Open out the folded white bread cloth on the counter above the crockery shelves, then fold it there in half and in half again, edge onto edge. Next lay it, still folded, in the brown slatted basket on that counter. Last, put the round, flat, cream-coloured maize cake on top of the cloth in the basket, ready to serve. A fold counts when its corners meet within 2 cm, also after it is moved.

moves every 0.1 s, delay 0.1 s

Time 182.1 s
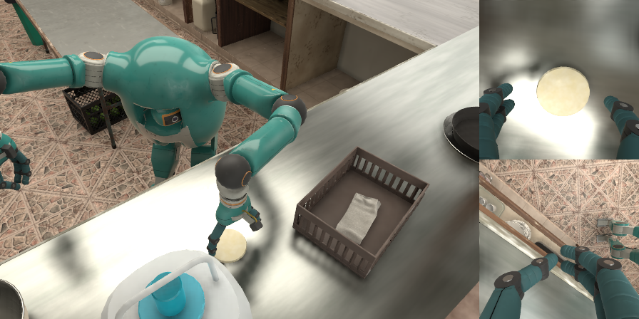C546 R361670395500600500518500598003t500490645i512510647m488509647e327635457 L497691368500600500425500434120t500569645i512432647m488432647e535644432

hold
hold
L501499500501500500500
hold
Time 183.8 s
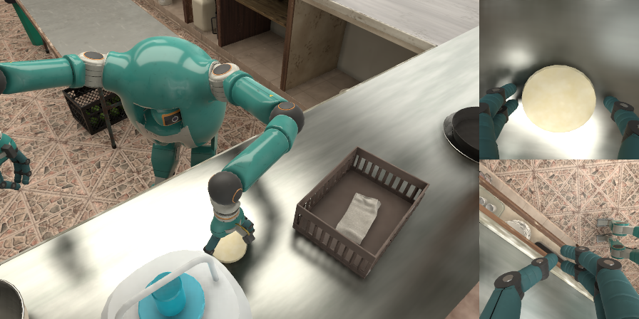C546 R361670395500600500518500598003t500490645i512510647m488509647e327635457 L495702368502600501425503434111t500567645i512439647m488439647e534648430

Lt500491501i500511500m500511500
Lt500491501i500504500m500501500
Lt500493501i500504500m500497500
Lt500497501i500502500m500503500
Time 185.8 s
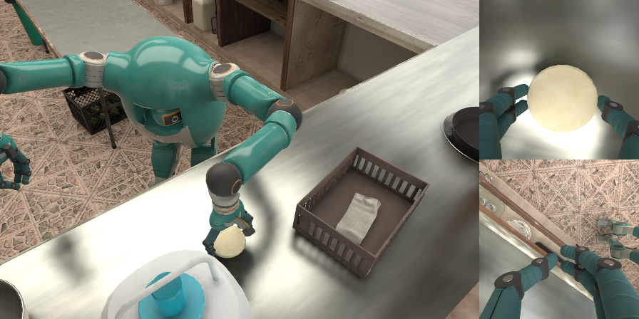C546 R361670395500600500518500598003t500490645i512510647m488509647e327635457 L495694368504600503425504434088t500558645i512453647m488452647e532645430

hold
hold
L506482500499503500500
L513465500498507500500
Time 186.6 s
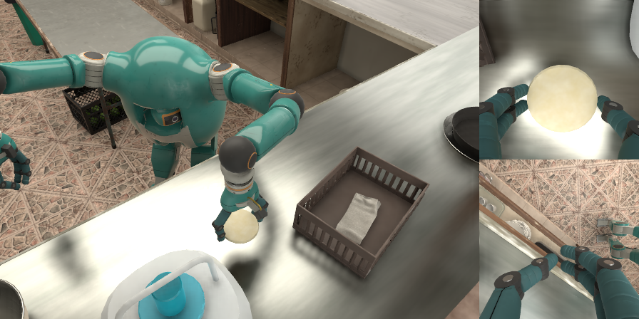C546 R361670395500600500518500598003t500490645i512510647m488509647e327635457 L504676368505600500417504445088t500558645i512453647m488452647e533639432

L532483501499513500500
L537486501499514500500
L543488502499515499500
L547490503499516499500
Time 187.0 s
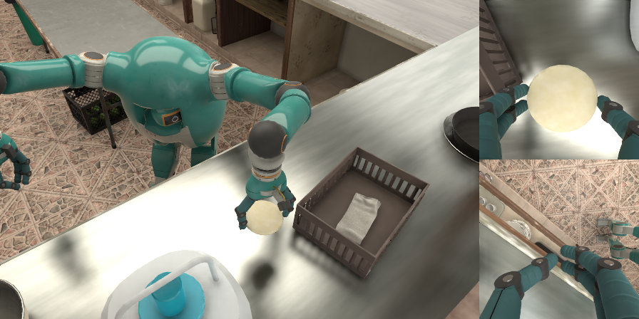C546 R361670395500600500518500598003t500490645i512510647m488509647e327635457 L519669368505600497407504462088t500558645i512453647m488452647e537636436

L549492505499517499500
L549494506500517499500
L548497507500515499500
L546499509500514499500
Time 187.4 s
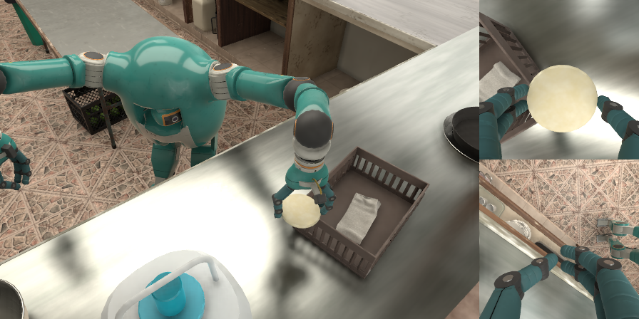C546 R361670395500600500518500598003t500490645i512510647m488509647e327635457 L541666370505600496401505487088t500558645i512453647m488452647e543636441

L546500512500514499500
L547500515501513498500
L547501518501512498500
L545501520501512499500
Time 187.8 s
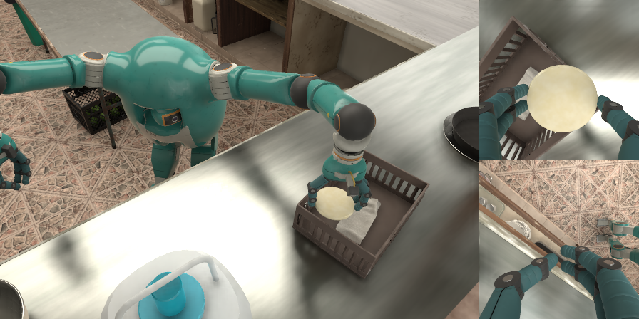C546 R361670395500600500518500598003t500490645i512510647m488509647e327635457 L562666376506600496400506507088t500558645i512453647m488452647e548636446

L542501521500512499500
L537502521500511499500
L531507521501510499500
L525513521501509499500
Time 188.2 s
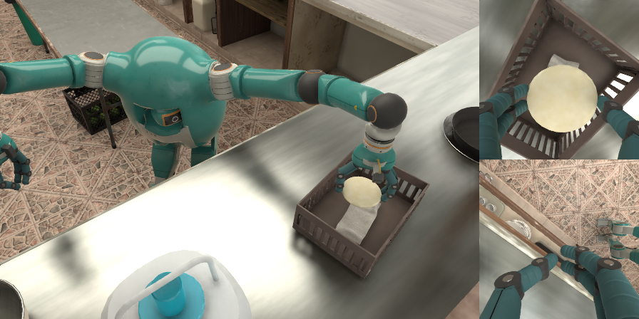C546 R361670395500600500518500598003t500490645i512510647m488509647e327635457 L578666384506600496403507522088t500558645i512453647m488452647e553637453

L520522520501508500500
L515529517501506501500
L510530512501503501500
L506527507501501501500
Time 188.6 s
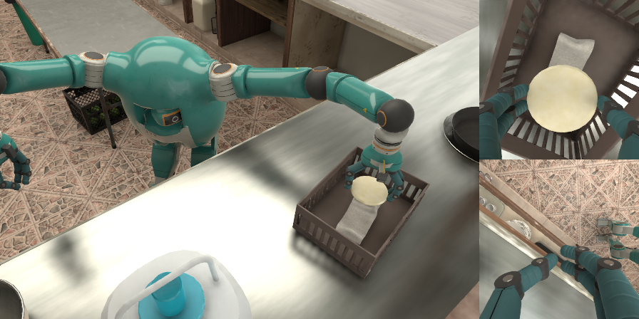C546 R361670395500600500518500598003t500490645i512510647m488509647e327635457 L588677393506600497406506534088t500558645i512453647m488452647e560640462

L503526503501500501500
L502524501
L501514501
L500504501
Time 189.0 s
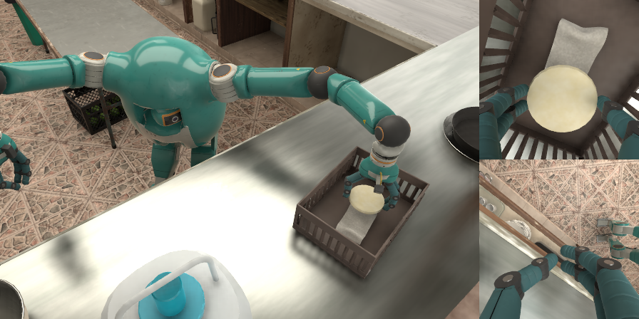C546 R361670395500600500518500598003t500490645i512510647m488509647e327635457 L589689395505600498406505535088t500558645i512453647m488452647e563643466

hold
hold
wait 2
L502508500
L504516501
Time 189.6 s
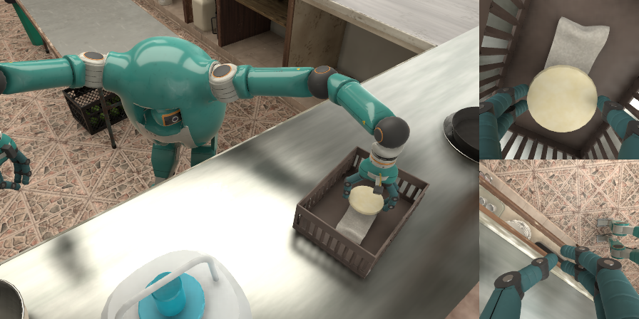C546 R361670395500600500518500598003t500490645i512510647m488509647e327635457 L589689395504600498406505535088t500558645i512453647m488452647e563643467

L503516501
L501512500
L500509500
L500507500
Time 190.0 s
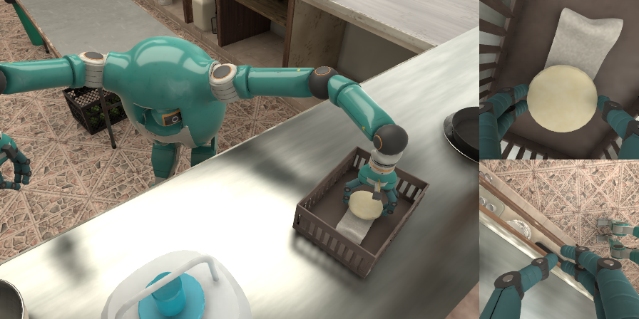C546 R361670395500600500518500598003t500490645i512510647m488509647e327635457 L590695395504600498406505535088t500558645i512453647m488452647e564644467

hold
hold
hold
hold
hold
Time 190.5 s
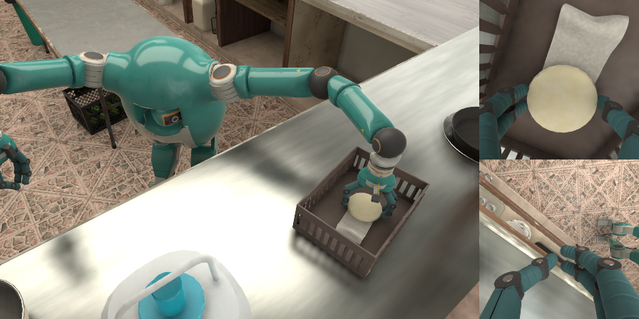C546 R361670395500600500518500598003t500490645i512510647m488509647e327635457 L590697395504600498406505535088t500558645i512453647m488452647e564644468

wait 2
L499500499t500493501i500505500m500505500
L499501499t500501500i500500501m500500501
L500501500t500501500i500498500m500498500
Lt500502500i500497500m500497500
Lt500504500i500496500m500496500
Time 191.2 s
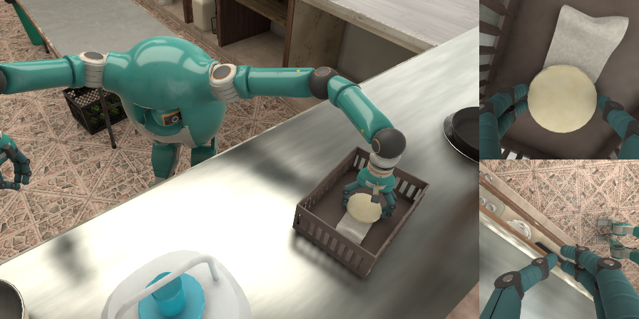C546 R361670395500600500518500598003t500490645i512510647m488509647e327635457 L590697395504600498406505535090t500559645i512452647m488451647e564644467

L500500500t500506500i500490500m500492500
Lt500506500i500487500m500489500
Lt500503500i500490499
Lt500499500
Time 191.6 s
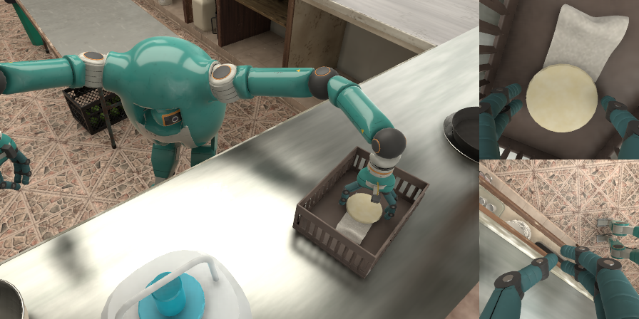C546 R361670395500600500518500598003t500490645i512510647m488509647e327635457 L590697395504600498406505535108t500566645i512441647m488441647e564644467

L500499500m500498499
L500492500t500499500i500499500
L500484500
L500475501m500499500
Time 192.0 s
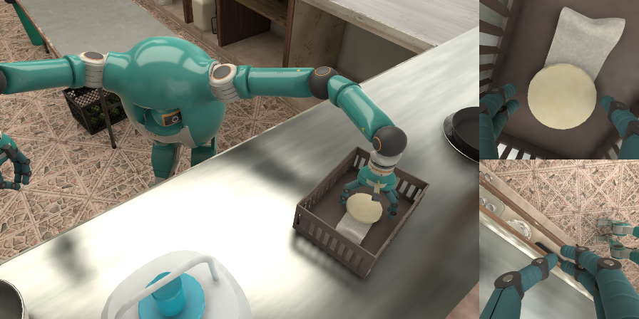C546 R361670395500600500518500598003t500490645i512510647m488509647e327635457 L590696395504600498406505535109t500564645i512438647m488438647e564644467

L499468501
L499462502499500499500
L498458502
L496456503498500498500e495489497
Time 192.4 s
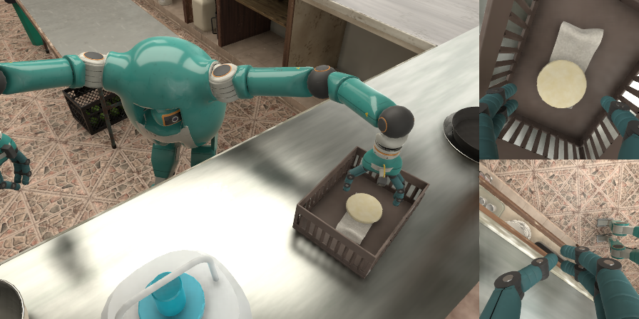C546 R361670395500600500518500598003t500490645i512510647m488509647e327635457 L590680395505600497406506535110t500564645i512437647m488437647e563642466

L494457504497501497500
L492462508496501496500
L487471511496500496500
L479476514496500497500
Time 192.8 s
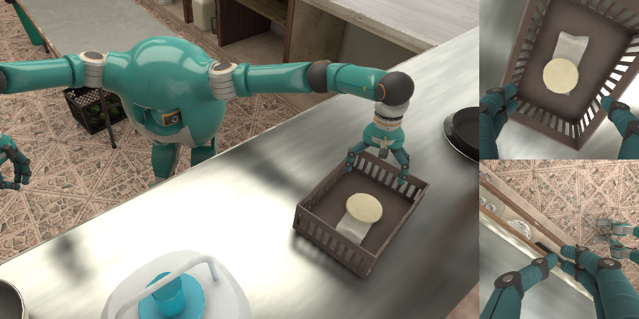C546 R361670395500600500518500598003t500490645i512510647m488509647e327635457 L586662398510599491407512535110t500564645i512437647m488437647e562638466

L471480518496500497500
L464485523495500497500
L462490525495500497500
L475495516497500498500
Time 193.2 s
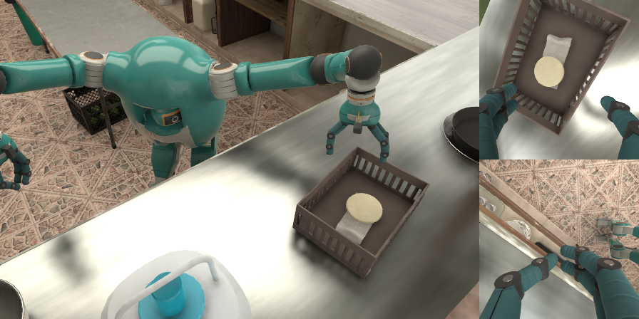C546 R361670395500600500518500598003t500490645i512510647m488509647e327635457 L573654406515597484408520534110t500564645i512437647m488437647e566638477

hold
L499501499
hold
hold
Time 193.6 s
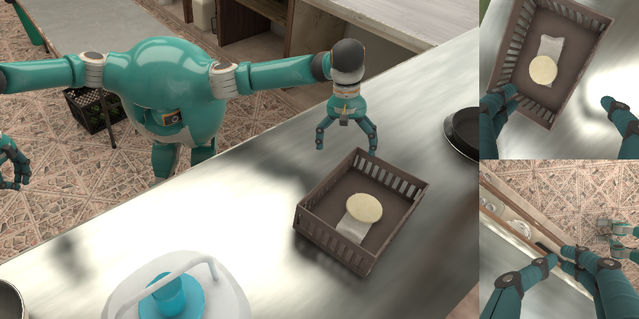C546 R361670395500600500518500598003t500490645i512510647m488509647e327635457 L569653409517597482408522533110t500564645i512437647m488437647e567639481

hold
hold
L500501499
hold
hold
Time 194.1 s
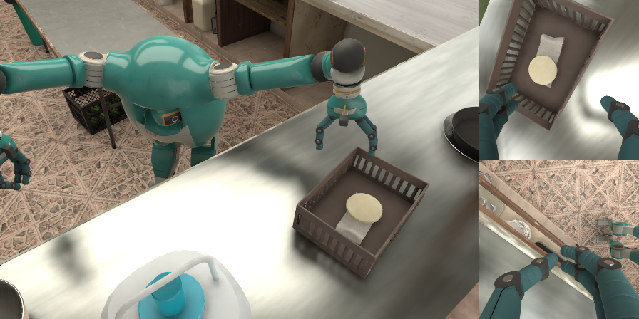C546 R361670395500600500518500598003t500490645i512510647m488509647e327635457 L569653409516597482408522533110t500564645i512437647m488437647e567639481

hold
hold
hold
hold
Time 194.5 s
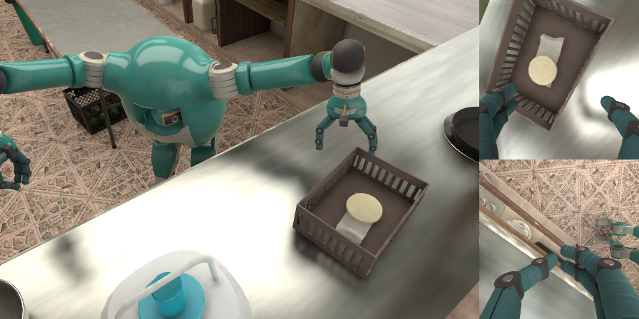C546 R361670395500600500518500598003t500490645i512510647m488509647e327635457 L569653409516597482408522533110t500564645i512437647m488437647e567639481

hold
hold
hold
hold
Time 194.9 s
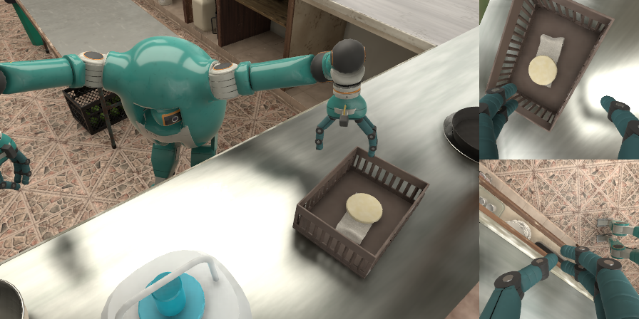C546 R361670395500600500518500598003t500490645i512510647m488509647e327635457 L569653409516597482408522533110t500564645i512437647m488437647e567639481

done
